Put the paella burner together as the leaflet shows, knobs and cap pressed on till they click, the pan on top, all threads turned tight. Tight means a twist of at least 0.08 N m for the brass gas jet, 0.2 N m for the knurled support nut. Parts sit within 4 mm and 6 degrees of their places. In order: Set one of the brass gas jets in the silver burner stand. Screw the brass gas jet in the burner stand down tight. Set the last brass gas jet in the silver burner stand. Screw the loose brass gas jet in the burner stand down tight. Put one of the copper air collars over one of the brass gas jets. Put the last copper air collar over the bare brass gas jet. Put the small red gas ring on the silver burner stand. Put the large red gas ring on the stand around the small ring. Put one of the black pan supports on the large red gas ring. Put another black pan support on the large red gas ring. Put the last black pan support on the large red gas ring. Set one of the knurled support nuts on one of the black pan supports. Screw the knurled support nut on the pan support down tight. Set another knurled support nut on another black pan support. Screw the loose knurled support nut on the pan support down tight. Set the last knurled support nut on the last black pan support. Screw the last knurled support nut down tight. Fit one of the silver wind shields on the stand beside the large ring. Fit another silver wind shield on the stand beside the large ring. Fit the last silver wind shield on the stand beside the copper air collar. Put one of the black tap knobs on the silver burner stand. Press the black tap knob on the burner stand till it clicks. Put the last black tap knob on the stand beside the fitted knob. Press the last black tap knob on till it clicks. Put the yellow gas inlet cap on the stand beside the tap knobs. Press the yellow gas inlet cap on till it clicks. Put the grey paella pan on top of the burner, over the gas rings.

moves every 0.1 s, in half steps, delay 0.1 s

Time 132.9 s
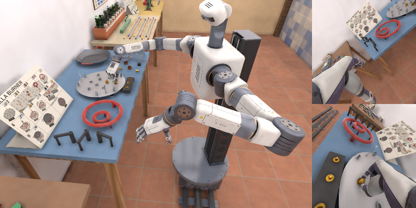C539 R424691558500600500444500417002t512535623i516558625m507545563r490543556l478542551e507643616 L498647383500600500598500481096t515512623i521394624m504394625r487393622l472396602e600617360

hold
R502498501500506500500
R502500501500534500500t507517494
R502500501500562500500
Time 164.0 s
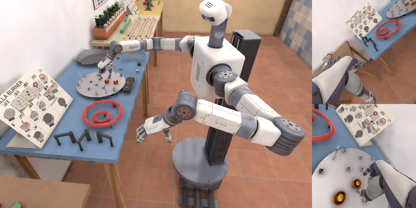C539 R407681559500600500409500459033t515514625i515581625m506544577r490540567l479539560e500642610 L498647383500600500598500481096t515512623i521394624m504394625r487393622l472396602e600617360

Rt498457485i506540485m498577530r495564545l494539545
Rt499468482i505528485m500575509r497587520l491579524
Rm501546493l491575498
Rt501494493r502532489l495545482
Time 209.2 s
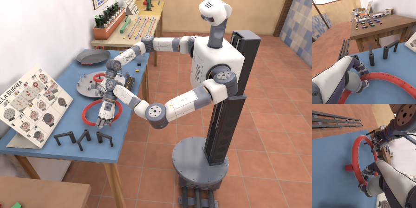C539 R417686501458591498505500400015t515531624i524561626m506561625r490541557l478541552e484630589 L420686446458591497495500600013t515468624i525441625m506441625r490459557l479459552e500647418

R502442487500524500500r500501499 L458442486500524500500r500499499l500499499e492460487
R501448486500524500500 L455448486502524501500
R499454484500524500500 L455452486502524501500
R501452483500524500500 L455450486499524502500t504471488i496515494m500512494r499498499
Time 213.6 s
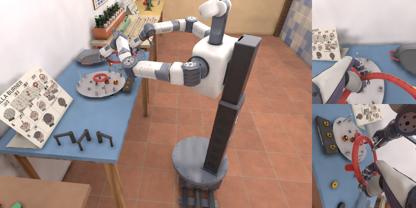C539 R451660604482590540409500458015t515531624i524561626m506561625r490543556l478542551e557614627 L401660581481590539591501542013t515468624i524441625m507441625r490457556l478458551e463633495

R448502436503500502500 L447502437504500501500
R449502438503500502500e442498451 L449500438
R450502440503500502500e444494448 L449500438503500502500
R447502437503500502500e445498443 L447502437503500502500
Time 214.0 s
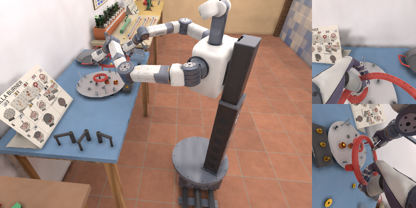C539 R440661592481589541409500458015t515531624i524561626m506561625r490543556l478542551e545614617 L390661569481589541591500542013t515468624i524441625m507441625r490457556l478458551e459634486

R447504437503500502500e448504440 L448506436503500502500e490500454
R449508438503500502500e447510437 L447508437503500502500
R450516440503500502500e450514434 L450514440503500502500
R454526442503500502500e457516434 L454526442
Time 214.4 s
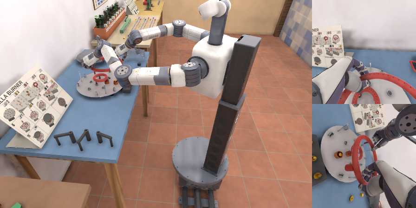C539 R430663581481588543409500458015t514531624i524561626m506561625r490543556l478542551e534615605 L380663558480588543591501542013t515468624i524441625m507441625r490457556l478458551e458635477

R459540451503500502500e464532442 L459540451503500502500
R469552461e472548454 L468550463
R481552478e485546471 L481550478e500516490
R493544490 L493544490e504522495
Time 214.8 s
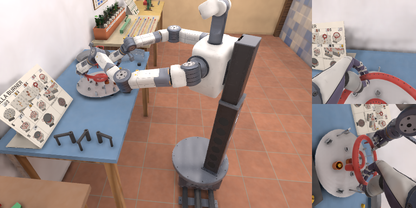C539 R422672572480587545409501459014t514532624i524561626m506561625r490543556l478542551e528623595 L372672549479587544591501542013t515468624i524441625m507441625r490457556l478458551e458639473

R498520499 L498520496
hold
R503498500 L503496500
hold
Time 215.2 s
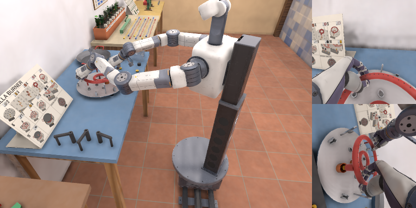C539 R421677571480587545409500458014t513532624i524561626m506561625r490543556l478542551e527625594 L372676548479587544591501542013t515468624i524441625m507441625r490457556l478458551e458640473

hold
R503500500502500501500 L501500498503500500500
R504502498503500502500 L504504498504500501500
R505506496505500504500e499516502 L505508496504500501500
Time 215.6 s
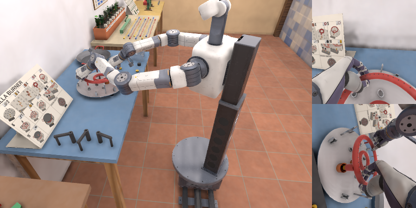C539 R422677571479587546409500458014t513532624i524561626m506561625r490543556l478542551e528625594 L372677548479586546591500542013t515468624i524440625m507441625r490457556l478458551e458641472

R504508498e503522502 L504510498
R503510500t505527489i497484494e502520501 L502508501
R502508501 L502506501
R501508498 L501508498
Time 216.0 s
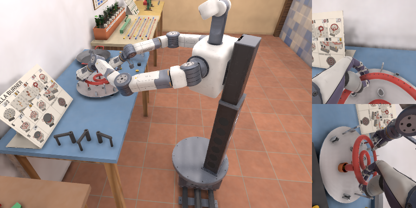C539 R422679571479586547409500459014t513532624i523561626m506561625r490543556l478542551e528629594 L372680548479586546591500542013t515468624i524440625m507441625r490457556l478458551e458642471

R501504498 L501504498502500501500
R501508498 L501506498
R500508500 L501508498
R500508500500500500500 L500510500
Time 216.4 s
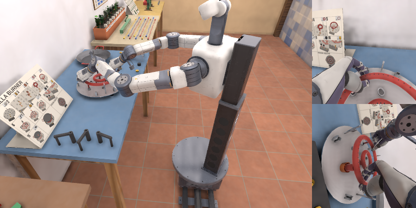C539 R422681571478586547409500458014t513532624i523561626m506561625r490543556l478542551e528630594 L372681548478586547591500542013t515468624i524440625m507441625r490457556l478458551e459643471

R501508498 L502510501
R503510500 L502508501
R503510500 L501508498
R501506498 L501506498
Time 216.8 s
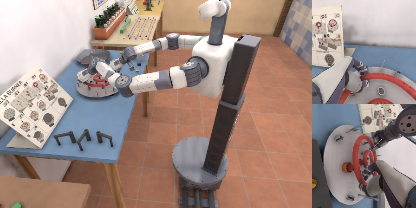C539 R422684571478586547409500458014t513532624i523561626m506561625r490543556l478542551e528632594 L372684548478586547591500542013t515468624i524440625m507441625r490457556l478458551e459644471

R501504498 L501504498
Rt506526489
hold
hold
R500500500
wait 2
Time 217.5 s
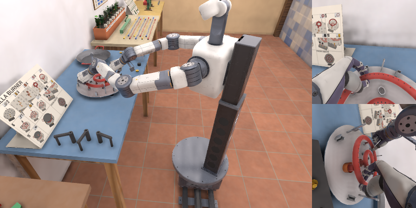C539 R422684571478586547409500458014t514532624i523561626m506561625r490543556l478542551e528632594 L372684548478586547591500542013t515468624i524440625m506441625r490457556l478458551e459644471

Lt505471488i497514495m498512495
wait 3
Rt507527489
Rt505520493i499487496m499491497 Lt504478492i498512496m500509496
Rt502507498i500496499m500497499 Lt501492498i500504499m500503499
Rt500499500i500501500m500501500 Lt500501500i500499500m500499500
Rt500497500i499503500m500503500 Lt500503500i500497500m500497500
Rt500496500i499505500m500505500 Lt500504500i499495500m500495500
Rt501491500i499511499m500510500r500498503l500499501 Lt500510500i500489500m500489500r500502504l500502504
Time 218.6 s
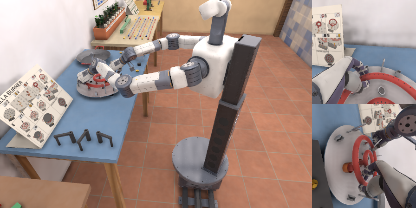C539 R422683571478586547409500458019t513529624i523563626m506564625r490543556l478542551e528632594 L372684548478586547591500542018t515471624i524437626m505438625r490457556l478458551e459644471

Ri500508499m500507500r500497504l500498505 Lt500508500i500491500m501491500r500501504l500501503
Rt501496501i501504500r500498507l500499504 Lt500504500i500495500r500502507l501502506
Rt501499500i501500500l500499503 Ll501501504
Rr500500504l500500502 Lr500500504l500500503
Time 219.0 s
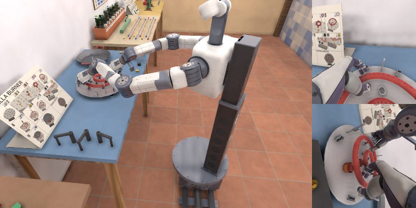C539 R422684571478586547409500458035t515522624i524572626m506571625r490540563l478540556e528632594 L372684548478586547591500542035t515478625i523428626m506429625r490460563l479461557e459644471

Lr500500502l500500502
Rr500500502l501500502 Lr500500502
hold
Rl500500502 Ll501500501
Rl500500502 Lr500500501
hold
R503486502 L502484494498500499500
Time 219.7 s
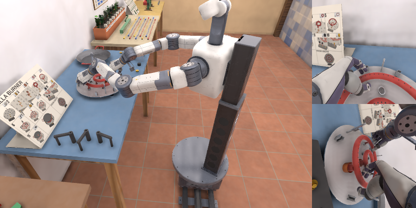C539 R422684571478586547409500458034t515522624i524571625m506571625r490540566l478540559e528632594 L372684548478586547591500542035t515478625i523429626m506429625r490459566l479461559e459644471

R511460508498502499500 L505454484497502498500
R530438520497504498500 L512436458492506497500
R556432532494508498500 L520440427486512495500
R577446544492510497500 L528462403482516494500
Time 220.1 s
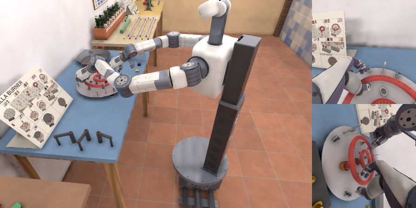C539 R428674574480587546408500461035t515522624i524571625m506571625r490540566l478540560e532627601 L374674540482588543592500538035t515478625i523429626m506429625r490459566l479461559e458641463

R588460552491514496500e562476587 L531480393480518493500
R593474553489514494500e564478581 L532496391479518491500
R596480556489514494500 L532500389479518491500e517478402
R596486556489514494500 L531500390478518493500e522480409
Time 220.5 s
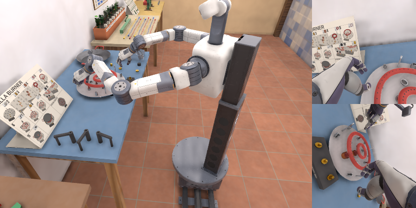C539 R444667583486590542405499468035t515522624i524571625m506571625r490540566l478540560e545623618 L380672520490594533596501528035t515478625i523429626m506429625r490459566l479461559e460638442

R595482557488514496500 L531498390478518493500e528480413
R596482556488514496500 L534502393478518493500e532484419
R598482557488516496500 L532502389478518496500e537482418
R596484556488516496500 L532500391478518496500e539476422
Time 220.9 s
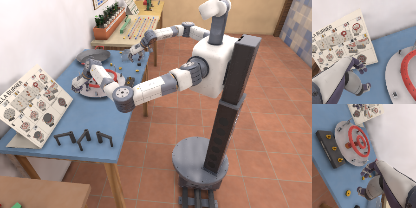C539 R467663595492593535402499479035t515522624i524571625m506571625r490540566l478540560e563621631 L387672494497599517599501514035t515478625i523429626m506429625r490459566l479461559e466634424

R593484556488514496500 L532500391478518496500
R595486557488514496500 L532500391477518497500
R596482556488514496500 L534502393477518497500
R596484556490514497500 L534502393478518499500
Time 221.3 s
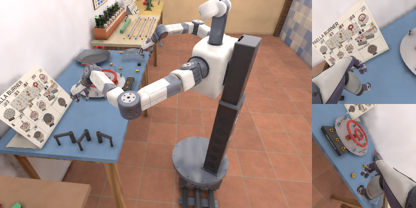C539 R484661604496596528401499488035t515522624i524571625m506571625r490540566l478540560e583621639 L393673474499600503600501503035t515478625i523429626m506429625r490459566l479461559e475629409

R596482556490514497500 L534500390477518500500
R596482556490514497500 L534500390477516500500
R595482557488514499500 L535502391477516500500
R595484557488514499500e614492496 L534502393479518501500
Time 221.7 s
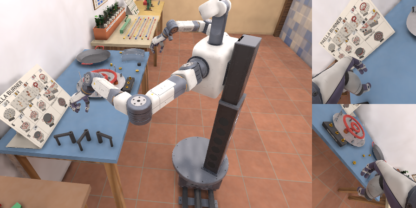C539 R504657615499598521400500498035t515522624i524571625m506571625r490540566l478540560e606621641 L399673450498599487600500490035t515478625i523429626m506429625r490459566l479461559e488623397

R596484556488514499500 L535502391478518503500
R594482554488514499500 L532502401480516503500
R596482556488514499500 L527502415483514502500
R596482558488514499500 L518502443489510502500
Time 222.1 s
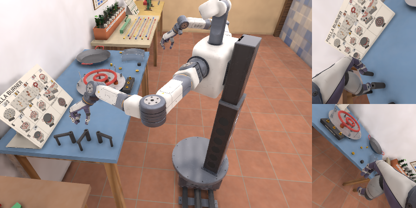C539 R524653626501599513400500508035t515522624i524571625m506571625r490540566l478540560e629620638 L406673429494596473598500478035t515478625i523429626m506429625r490459566l479461559e501615388

R596482558489514502500 L508500473
R596482558489514502500
R596484556489514502500
R587484551490512500500
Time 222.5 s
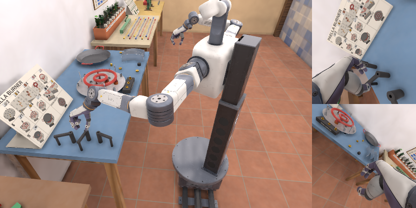C539 R544650637500600505402499517035t515522624i524571625m506571625r490540566l478540560e650620628 L407673424492595470597500475035t515478625i523429626m506429625r490459566l479461559e503614387

R571486542492510501500 L500500500
R548490529494508501500
R523496513
R505500504
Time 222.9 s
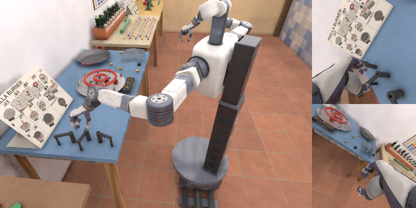C539 R558647644499600500403499524035t515522624i524571625m506571625r490540566l478540560e659620621 L407673423492595470597500475035t515478625i523429626m506429625r490459566l479461559e503614387

hold
hold
L500516500t500499500i500502500
L500534500t501492499i500505499m500503499r500500499
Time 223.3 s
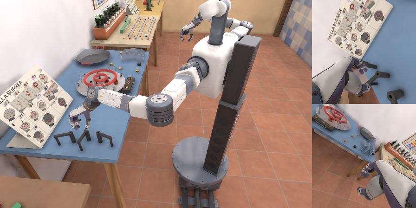C539 R557647644500600500403500524035t515522624i524571625m506571625r490540566l478540560e659620622 L407674424492595470597500475034t515478625i523429626m506429625r490459566l479461559e503614387

L500544500t500497500i500502500m500503500r500501500
L498542499t501490498i500505499m500505499r500500499l500500499
L500536500t499502500i500499500m500500501r500500501l500500501
L500526500
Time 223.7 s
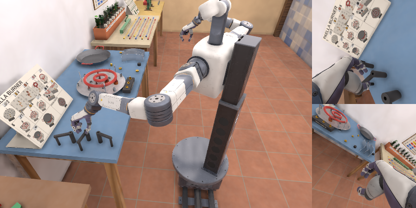C539 R557647644500600500403500524035t515522624i524571625m506571625r490540566l478540560e658620622 L407682423493595470597500475022t516470623i523434625m506433625r490460565l479461559e501614388

L500514500l500500501
hold
hold
hold
